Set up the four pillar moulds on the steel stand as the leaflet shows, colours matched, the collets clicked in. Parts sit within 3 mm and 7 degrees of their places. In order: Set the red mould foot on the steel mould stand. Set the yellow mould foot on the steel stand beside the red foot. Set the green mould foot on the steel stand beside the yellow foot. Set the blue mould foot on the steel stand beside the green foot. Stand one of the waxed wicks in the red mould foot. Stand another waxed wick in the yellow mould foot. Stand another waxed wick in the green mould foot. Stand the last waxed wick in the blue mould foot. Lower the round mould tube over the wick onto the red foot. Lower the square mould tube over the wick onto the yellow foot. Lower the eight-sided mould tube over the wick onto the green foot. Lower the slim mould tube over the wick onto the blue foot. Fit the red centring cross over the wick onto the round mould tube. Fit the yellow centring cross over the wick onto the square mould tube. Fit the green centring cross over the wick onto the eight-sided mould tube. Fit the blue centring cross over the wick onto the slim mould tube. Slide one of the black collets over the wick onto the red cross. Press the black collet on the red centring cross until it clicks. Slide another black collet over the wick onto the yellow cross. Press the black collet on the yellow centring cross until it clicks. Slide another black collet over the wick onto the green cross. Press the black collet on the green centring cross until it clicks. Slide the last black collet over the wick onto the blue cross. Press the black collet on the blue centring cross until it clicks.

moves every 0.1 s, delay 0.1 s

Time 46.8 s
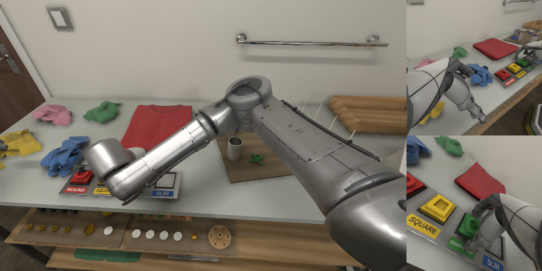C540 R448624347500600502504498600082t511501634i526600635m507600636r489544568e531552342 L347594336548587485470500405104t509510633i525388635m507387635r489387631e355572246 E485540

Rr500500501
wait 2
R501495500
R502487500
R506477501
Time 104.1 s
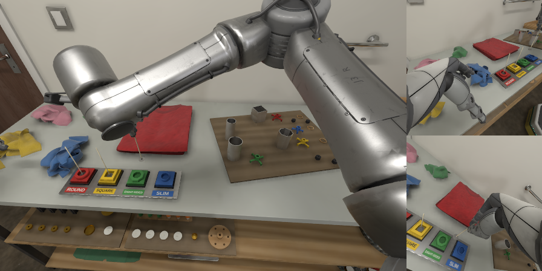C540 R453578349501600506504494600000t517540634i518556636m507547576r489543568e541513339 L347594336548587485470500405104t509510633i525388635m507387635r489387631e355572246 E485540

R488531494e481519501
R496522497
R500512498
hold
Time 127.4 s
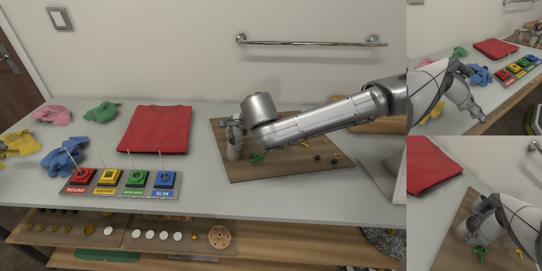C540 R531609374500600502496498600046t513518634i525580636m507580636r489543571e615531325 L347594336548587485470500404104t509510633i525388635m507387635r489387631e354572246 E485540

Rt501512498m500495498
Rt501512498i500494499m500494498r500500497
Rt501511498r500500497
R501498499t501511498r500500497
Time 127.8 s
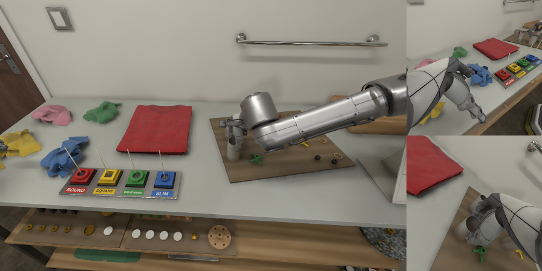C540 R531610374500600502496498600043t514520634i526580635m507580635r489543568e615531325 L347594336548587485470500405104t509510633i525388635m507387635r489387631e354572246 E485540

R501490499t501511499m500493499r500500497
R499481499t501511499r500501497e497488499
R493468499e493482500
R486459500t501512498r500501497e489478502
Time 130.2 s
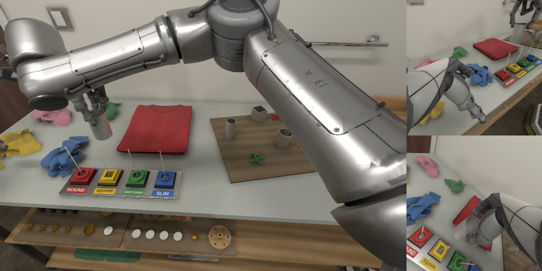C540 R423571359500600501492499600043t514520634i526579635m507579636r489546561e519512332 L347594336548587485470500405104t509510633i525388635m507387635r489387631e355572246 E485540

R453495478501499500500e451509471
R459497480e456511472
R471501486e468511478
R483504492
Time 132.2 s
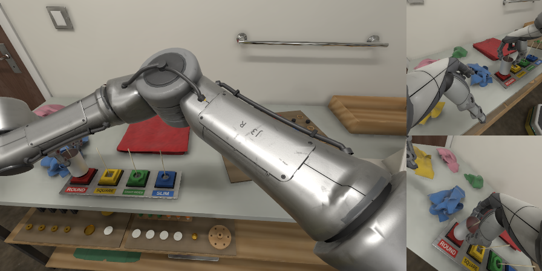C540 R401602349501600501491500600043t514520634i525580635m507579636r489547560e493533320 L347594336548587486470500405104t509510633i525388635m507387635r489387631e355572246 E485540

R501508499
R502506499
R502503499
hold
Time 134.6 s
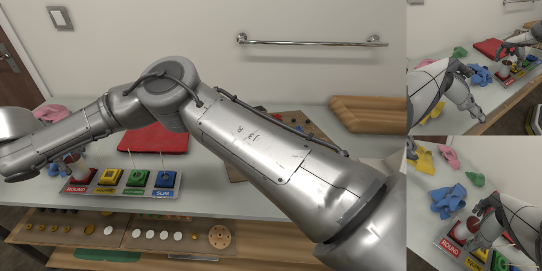C540 R401606349501600501491500600079t511504634i525599635m507598636r489543571e492535320 L347594336548587485470500405104t509510633i525388635m507387635r489387631e355572246 E485540

R505468501
R511460504500499500500e508475503
R521459509e519473510
R531463514500499500500e528476516
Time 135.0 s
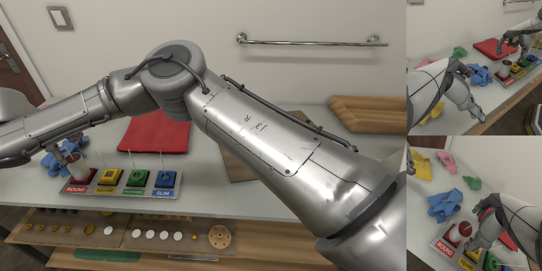C540 R403594350501600501490499600079t511504634i525599635m507598636r489543571e495528321 L348594336548587485470500405104t509510633i525388635m507387635r489387631e355572246 E485540

R540473519500498500500e537481521
R546482523e543487523
R550491525499498500500e546492523
R551497525499498500500
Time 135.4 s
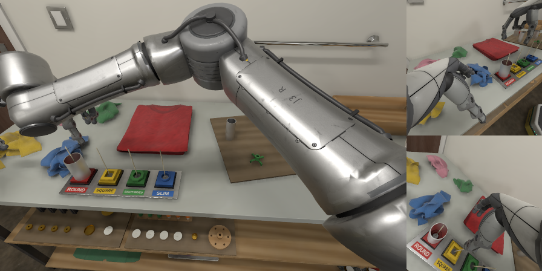C540 R418582358500600502488498599079t511504634i525599635m507598636r489543571e512518330 L347594336548587485470500405104t509510633i525388635m507387635r489387631e355572246 E485540

R551500524500498499500
R550503524500498499500
R549506524500497500500e546503513
R550507525e546503510
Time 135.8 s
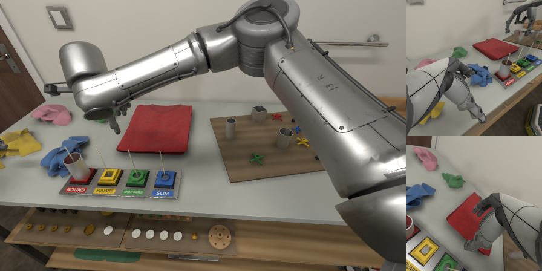C540 R439582369500600502485499599079t511504634i525599635m507598636r489543571e533517338 L347594336548587486470500404104t509510633i525388635m507387635r489387631e355572246 E485540

R551507525500498500500e546504508
R550507524500497500500e545506506
R549507524500497500500e544507503
R550507524500497500500e543509501
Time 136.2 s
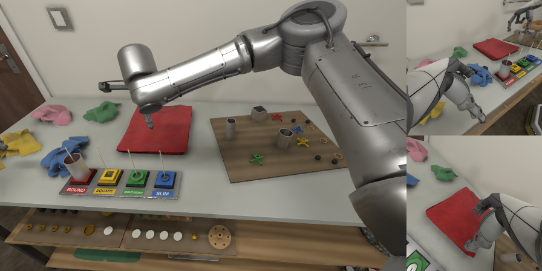C540 R460586380500600502481498598079t511504634i525599635m507598636r489543571e554518342 L347594336548587486470500405104t509510633i525388635m507387635r489387631e354572246 E485540

R550506524500497500500e542509499
R550507524500497500500e539508497
R550507524500497500500e538508495
R550507524500497500500e536506493
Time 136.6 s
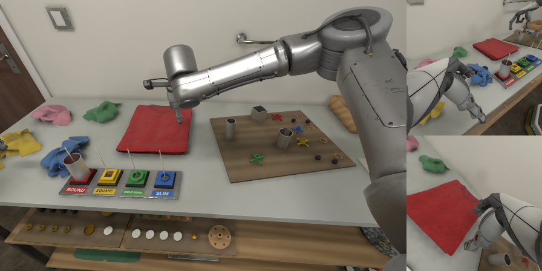C540 R481589390500600502476498597079t511504634i525599635m507598636r489543571e574521341 L347594336548587486470500404104t509510633i525388635m507387635r489387631e354572246 E485540

R549507524500497500500
R549506524500497500500
R550507525500498500500
R550507525500498501500e526504490
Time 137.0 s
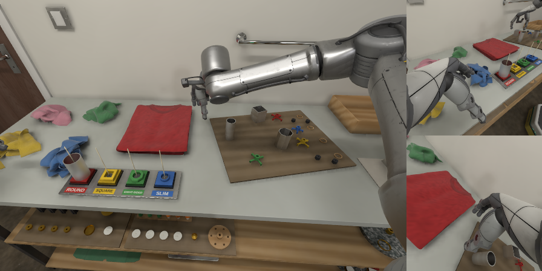C540 R502592401500600502471499596079t511504634i525599635m507598636r489543571e590524337 L347594336548587486470500404104t509510633i525388635m507387635r489387631e354572246 E485540

R550507524500498501500
R550506524501497500500
R549506524
R549507524500498500500
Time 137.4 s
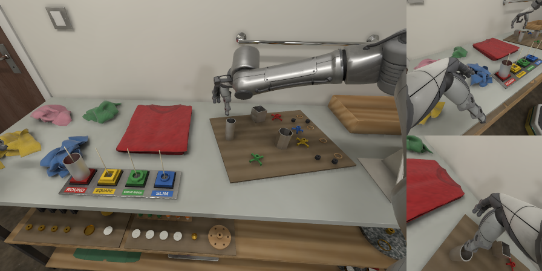C540 R523595412499600502468498595079t511504634i525599635m507598636r489543571e601525332 L347594336548587486470500404104t509510633i525388635m507387635r489387631e354572246 E485540

R549507524500498500500e510504495
R549508524501498500500e507504497
R549508524501498500500e505508499
R549509524e502510501
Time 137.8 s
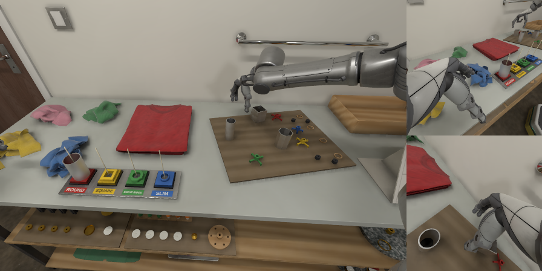C540 R544599423499600502465498594079t511504634i525599635m507598636r489543571e607527329 L347594336548587486470500404104t509510633i525388635m507387635r489387631e354572246 E485540

R546510522500499500500e498511504
R540510519501499500500e497513505
R528510513501499500500e496513505
R517508508
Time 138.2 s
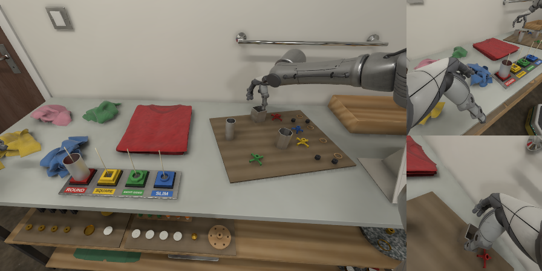C540 R563603433498600501463498593079t511504634i525599635m507598636r489543571e608531329 L347594336548587486470500404104t509510633i525388635m507387635r489387631e354572246 E485540

R508505503
hold
hold
hold
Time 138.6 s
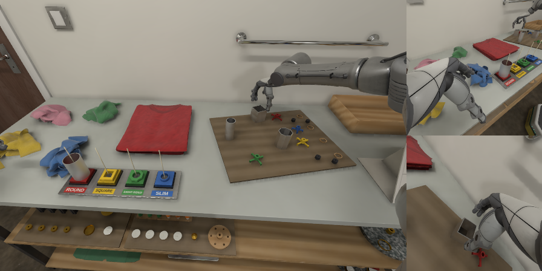C540 R568606435498600502462498593079t511504634i525599635m507598636r489543571e608534330 L347594336548587485470500405104t509510633i525388635m507387635r489387631e354572246 E485540

hold
R501507499t500501500i500498500m500498500
R501515498500500499500t501504500i500495500m500495500
R501518498t501507500i500491500m500492500
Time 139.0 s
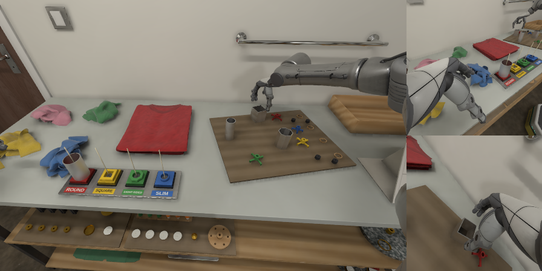C540 R568607435499600502462498593078t511504634i525598635m507598636r489543571e608534330 L347594336548587486470500405104t509510633i525388635m507387635r489387631e354572246 E485540

R501516499t502510500i500490500m500490499
R500509499t502511500i500489500m500489499
Rt502510500i500489500m500489500
Rt502510500i500490500m500490500
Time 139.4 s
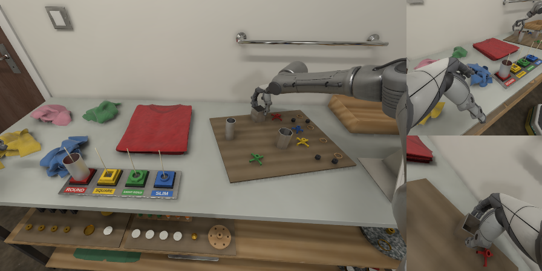C540 R568614435499600502462498593056t513514634i525587635m507586635r489543571e607537331 L347594336548587485470500405104t509510633i525388635m507387635r489387631e354572246 E485540

Rt501508500i500495500m500495500
Rt500501500i500500499m500500499
Rt500506499i500498499m500498499r500500498
Rt500510498i500496499m500495498r500500497
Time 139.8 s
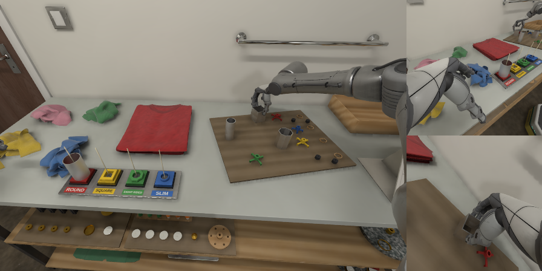C540 R568614435499600502462498593047t513518635i525581635m507581636r489543571e607537331 L347594336548587485470500404104t509510633i525388635m507387635r489387631e354572246 E485540

Rt501511498m500495499r500500497
R501498499t501511499i499493500m500493499r500500497
R501491499t501511499r500500497
R499481498t501511498i499493499r500500497
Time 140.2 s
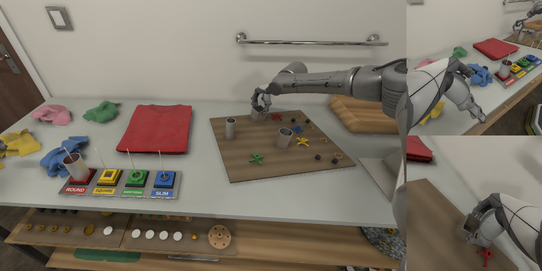C540 R568614435500600502462498593046t513519634i526581635m507581635r489543568e607537331 L347594336548587485470500405104t509510633i525388635m507387635r489387631e354572246 E485540

R493470494t501512498r500500497e500484497
R486462490500501500500t501512498i500495499r500501497e500478496
R476461484500502500500t501512498r500501497
R466465478500502500500t501512498r500501497
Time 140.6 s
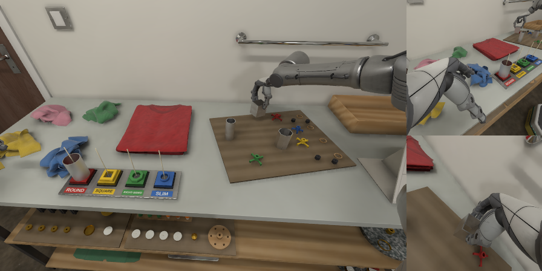C540 R565603433500600502463498593046t513518634i525580635m507580635r489544564e608531329 L347594336548587485470500405104t509510633i525388635m507387635r489387631e354572246 E485540

R461472474500503500500t501512498r500501498
R457479472499503500500
R455484472499503500500t501512498r500502499e491488502
R454487471500504501500e488490505
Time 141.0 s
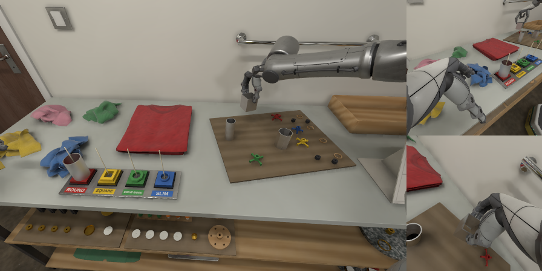C540 R549591424500600502467498594046t513518634i526580635m507580635r489545561e609524327 L347594336548587485470500405104t509510633i525388635m507387635r489387631e354572246 E485540

R454490470500504501500e486493507
R454491470499504500500e482494509
R454492471499504500500e478494511
R453493471499504500500e476495512
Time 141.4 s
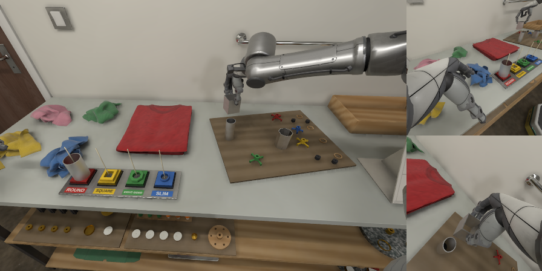C540 R529586411500600502473498596046t513518634i526580635m507580635r489547560e604519329 L347594336548587485470500405104t509510633i525388635m507387635r489387631e354572246 E485540

R454492471500504500500e473494512
R455493470500505500500e470494512
R454493470500505500500e467494512
R454493471499505500500e463493512
